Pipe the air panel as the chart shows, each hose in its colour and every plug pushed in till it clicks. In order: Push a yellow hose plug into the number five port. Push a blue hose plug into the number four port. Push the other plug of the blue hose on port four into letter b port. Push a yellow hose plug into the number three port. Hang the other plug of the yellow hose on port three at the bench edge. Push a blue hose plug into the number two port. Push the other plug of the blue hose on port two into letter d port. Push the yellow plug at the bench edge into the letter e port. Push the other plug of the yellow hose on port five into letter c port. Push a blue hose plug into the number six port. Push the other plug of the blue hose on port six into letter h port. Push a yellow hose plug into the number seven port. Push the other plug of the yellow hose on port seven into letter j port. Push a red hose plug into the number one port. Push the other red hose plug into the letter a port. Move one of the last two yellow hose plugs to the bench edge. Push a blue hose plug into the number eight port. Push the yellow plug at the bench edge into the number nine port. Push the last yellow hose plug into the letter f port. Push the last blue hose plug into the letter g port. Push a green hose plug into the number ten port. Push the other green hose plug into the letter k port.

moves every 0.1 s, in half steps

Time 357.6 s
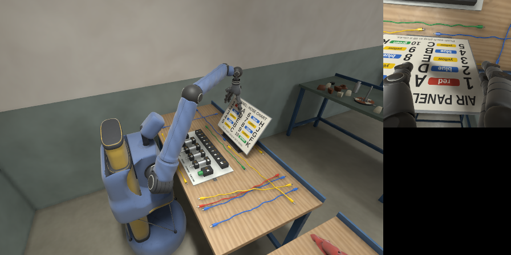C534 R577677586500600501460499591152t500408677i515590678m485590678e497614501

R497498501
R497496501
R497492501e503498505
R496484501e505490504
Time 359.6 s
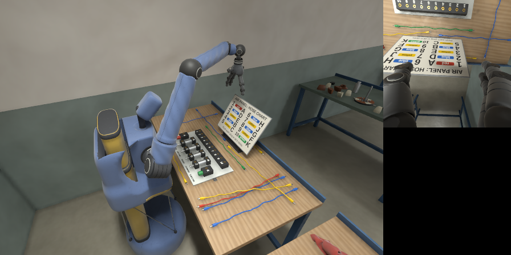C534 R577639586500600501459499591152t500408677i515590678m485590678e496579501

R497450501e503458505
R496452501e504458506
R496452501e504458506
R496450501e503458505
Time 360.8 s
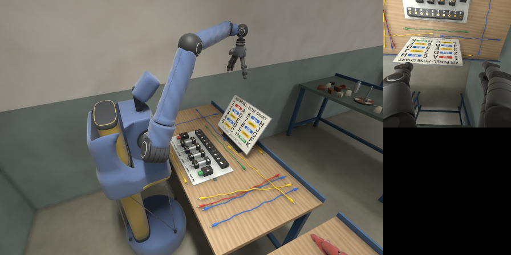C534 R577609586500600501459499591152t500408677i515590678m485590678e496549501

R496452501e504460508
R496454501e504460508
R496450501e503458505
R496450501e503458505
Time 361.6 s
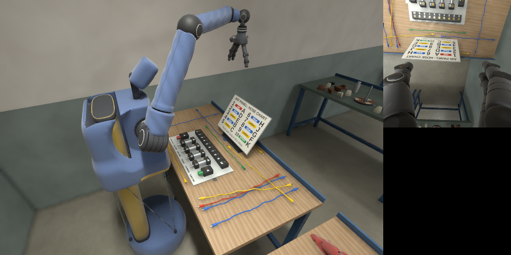C534 R577590586500600501459499591152t500408677i515590678m485590678e496529501

R496450501e503458505
R496452501e504458506
R496456501e505462510
R496462501e511464506
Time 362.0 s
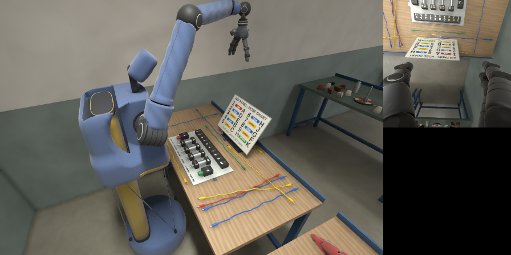C534 R577581586500600501460499591152t500408677i515590678m485590678e496520501

R497470501e514468503
R497478501e509478503
R497484501e504490508
R496490501
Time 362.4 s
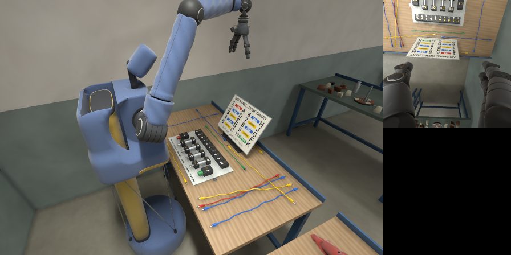C534 R577577586500600501460499591152t500408677i515590678m485590678e497514500

hold
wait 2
R496496501
R496490501e504498508
R496480501e504488508
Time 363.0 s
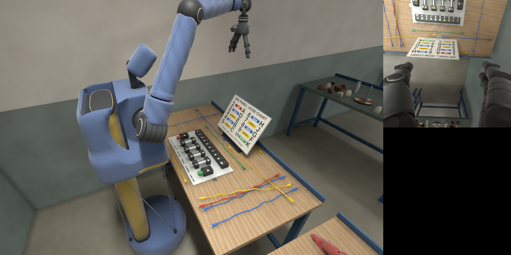C534 R577576586500600501459499591152t500408677i515590678m485590678e497513501

R495470503e506476508
R495460503e506468508
R496450501e501462511
R496442501e494460511
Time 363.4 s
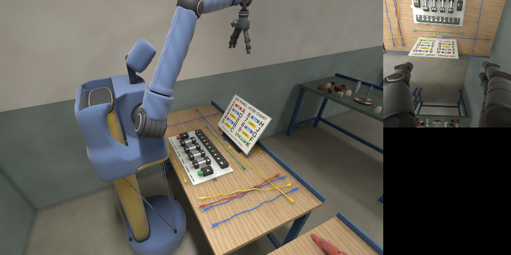C534 R577568586500600501459499591152t500408677i515590678m485590678e497506501

R496444501e497460509
R495448503e502458507
R496452501e504460506
R496454501e504460508
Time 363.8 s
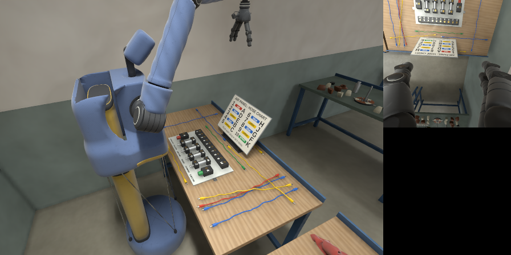C534 R577558586500600501459499591152t500408677i515590678m485590678e496496501

R496454501e504460508
R496452501e504460508
R496450501e504460508
R495450503e504460508
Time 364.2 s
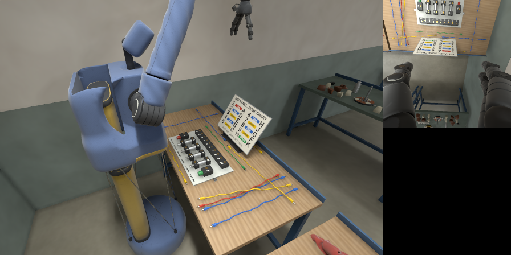C534 R577548586500600501460499591152t500408677i515590678m485590678e496487501

R495452503e504460508
R496450501e502460507
R496452501e504460508
R496450501e504460508
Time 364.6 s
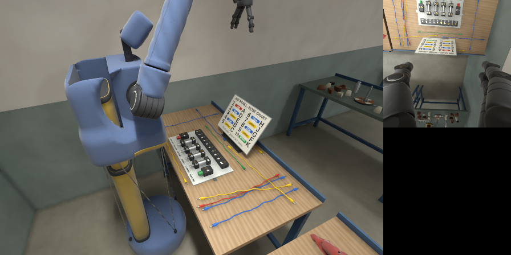C534 R577538586500600501460499591152t500408677i515590678m485590678e496477501

R496452501e504460508
R496450501e504460508
R495452503e504460508
R495452503e503460509
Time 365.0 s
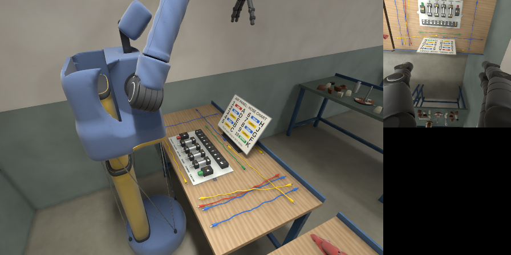C534 R577530586500600501460499591152t500408677i515590678m485590678e496467501

R496458501e508462509
R496466501e516464503
R496478501e513478504
Re506494506
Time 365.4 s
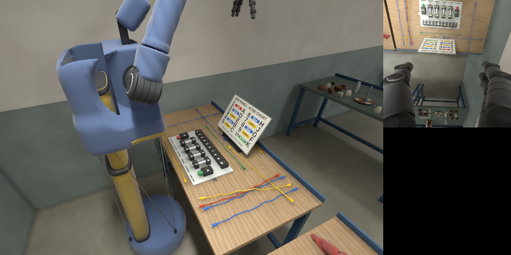C534 R577522586500600501459499591152t500408677i515590678m485590678e497459500

hold
R495496503
hold
hold
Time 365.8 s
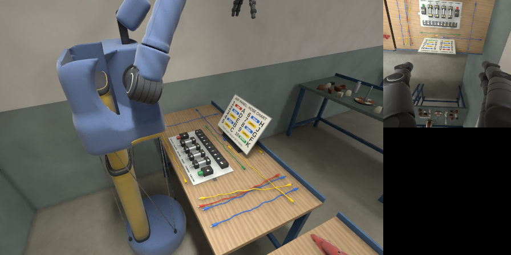C534 R577522586500600501459499591152t500408677i515590678m485590678e497459500

E501500
E512500
E534500
E564501
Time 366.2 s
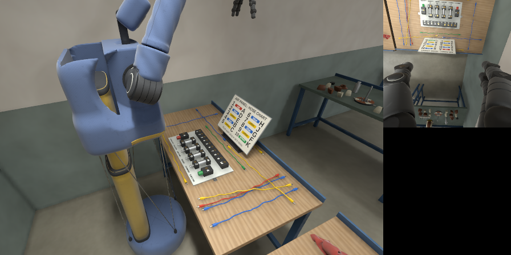C534 R577522586500600501460499591152t500408677i515590678m485590678e497459500

E596501
E624502
E647502
E661502
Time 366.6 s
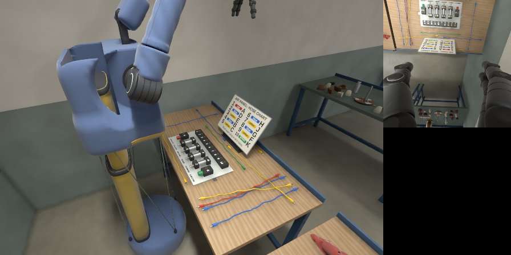C534 R577522586500600501460499591152t500408677i515590678m485590678e497459500

E667502
E664502
E653502
E633502
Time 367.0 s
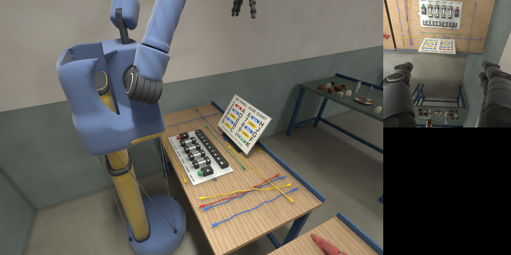C534 R577522586500600501460499591152t500408677i515590678m485590678e497459500

E606502
E574501
hold
hold
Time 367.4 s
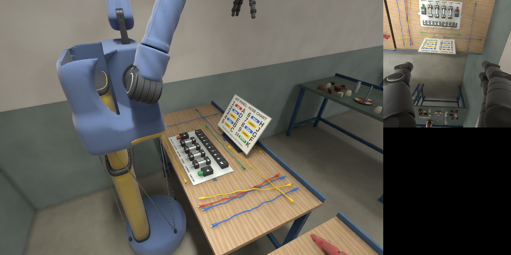C534 R577522586500600501460499591152t500408677i515590678m485590678e497459501

hold
hold
hold
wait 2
B500500501
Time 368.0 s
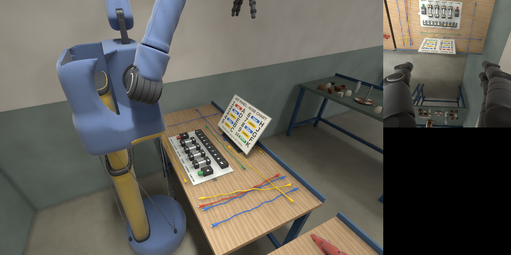C534 R577522586500600501459499591152t500408677i515590678m485590678e497459501

B498500505
B494501511
B490501519
B487502526
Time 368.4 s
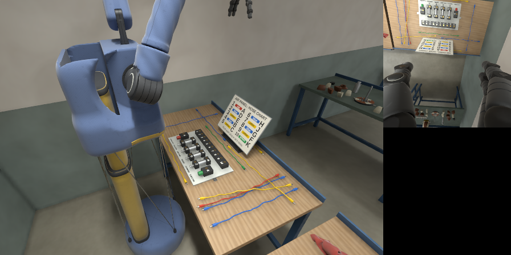C534 R573522590499600501457499590152t500408677i515590678m485590678e494459502

B484502533
B481502540
B478502547
B475503553
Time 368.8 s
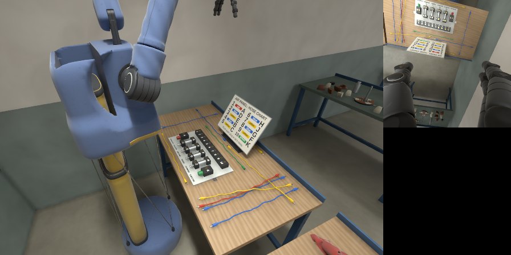C534 R553522606500600501447499585152t500408677i515590678m485590678e485459510

B472503558
B469503563
B466503568
B464503573
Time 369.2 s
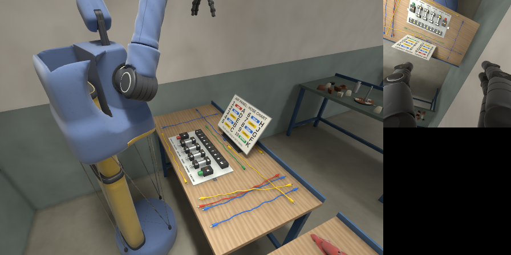C534 R518522626499600500433499574152t500408677i515590678m485590678e469459519

B462502577
B461502581
B460503584
B459503586
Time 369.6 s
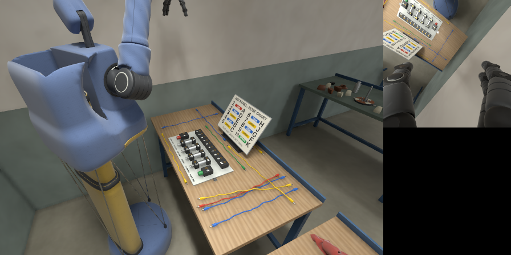C534 R463522643499600500416499554152t500408677i515590678m485590678e446459526

B457503587
B457503588
B457503589
B457503588
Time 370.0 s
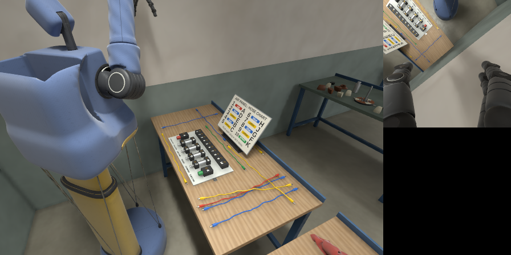C534 R406522645500600500405500531152t500408677i515590678m485590678e419459528

B457503588
B458503587
B459503585
B460503582
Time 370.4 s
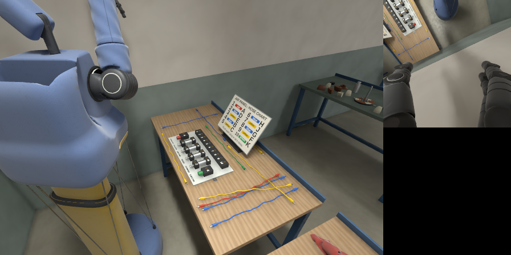C534 R352522633500600500400500506152t500408677i515590678m485590678e393459523

B461503579
B463503575
B465503571
B468502566
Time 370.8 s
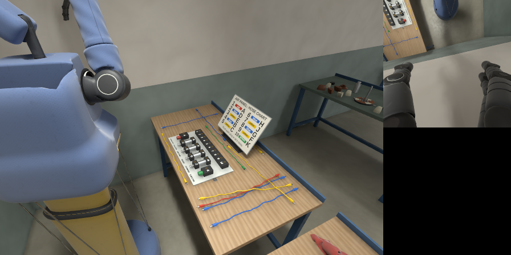C534 R313522615500600500401500488152t500408677i515590678m485590678e372459513

B470502561
B473502556
B476503550
B479502543
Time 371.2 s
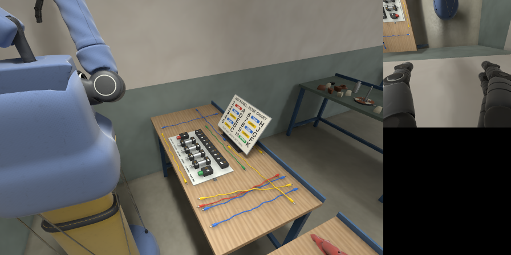C534 R281522592500600500405500470152t500408677i515590678m485590678e358459504

B482502537
B485502531
B488502523
B492501516
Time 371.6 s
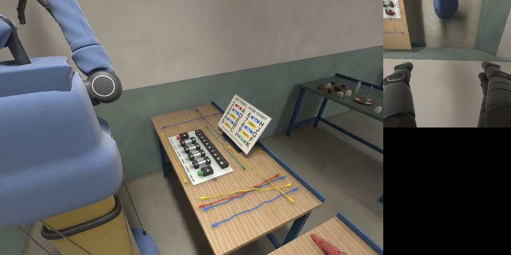C534 R269522580500600500407500463152t500408677i515590678m485590678e351459497

B496500509
hold
hold
hold
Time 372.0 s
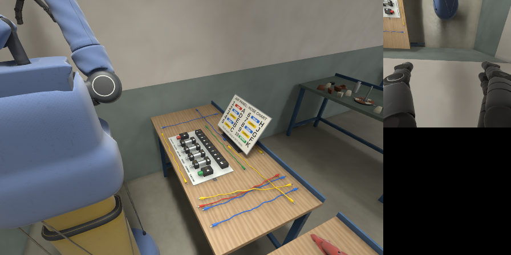C534 R266522578499600500408499461152t500408677i515590678m485590678e350459496

hold
hold
hold
hold
